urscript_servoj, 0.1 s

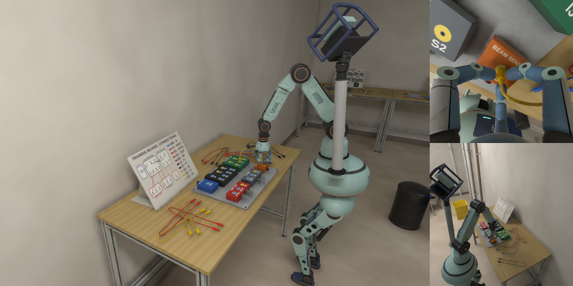R joints -23 25 125 -7 24 113, 346 156 885, 0 -1 -100, 12 -99 1, 19, tips 0 -18 132, 15 8 132, -15 8 132. Torso joints 290. Base. Camera -194 1598 1661, 48 -78 -39, -85 -52 0
servoj([-0.4078, 0.4336, 2.1853, -0.1282, 0.4209, 1.9757])
rq_move(222)
set_thumb([0.000, -0.018, 0.132])
set_index([0.015, 0.008, 0.132])
set_middle([-0.015, 0.008, 0.132])
set_torso([0.290])
set_base([0.000, 0.000, 0.0000])

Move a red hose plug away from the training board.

servoj([-0.4037, 0.3704, 2.1898, -0.0978, 0.4662, 1.9588])
rq_move(215)
set_thumb([0.000, -0.019, 0.132])
set_index([0.017, 0.009, 0.133])
set_middle([-0.016, 0.010, 0.133])
